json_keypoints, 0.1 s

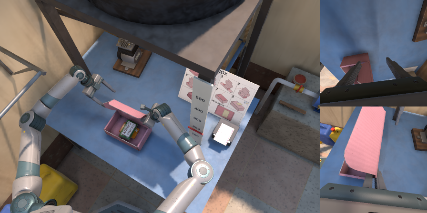R 699 -1 139, 5 52 -85, 100 -9 0, 8. L 755 247 145, 4 -46 -89, 99 -10 10, 96. Base. Camera 191 -400 1548, 39 22 -89, 36 -93 -7
{"right": {"points": [693.1, -63.4, 241.1, 685.3, 0.6, 139.0, 712.8, -1.9, 139.0]}, "left": {"points": [749.5, 302.2, 251.6, 812.2, 241.4, 150.8, 697.2, 253.0, 139.2]}, "base": [0.0, 0.0, 0.000]}

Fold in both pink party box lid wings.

{"right": {"points": [692.4, -59.0, 240.4, 688.3, 5.5, 138.8, 708.2, 3.8, 138.8]}, "left": {"points": [733.1, 278.5, 242.6, 786.7, 210.6, 141.2, 671.4, 220.7, 139.7]}, "base": [0.2, 0.1, 0.000]}
